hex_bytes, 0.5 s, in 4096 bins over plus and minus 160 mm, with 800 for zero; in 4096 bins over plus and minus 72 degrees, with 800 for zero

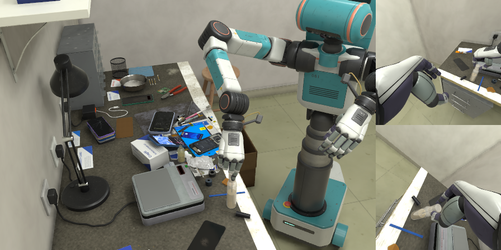R 106 766 878, -13 99 -2, -1 -2 -100, 3, tips 15 31 122, 15 65 123, 7 33 70, -8 28 64, -17 31 56. L 366 640 850, -45 87 21, 44 1 90, 50, tips 15 -15 122, 21 -80 123, 4 -80 123, -12 -81 120, -28 -82 106. Camera 909, -3 55 83, 100 5 0

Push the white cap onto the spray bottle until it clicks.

7F47ED801800800804DC77FD7968017FD8718028018178357FC7FF8347FA7FF83A80A802806800800800758800800800800800800800800800800800800800800800
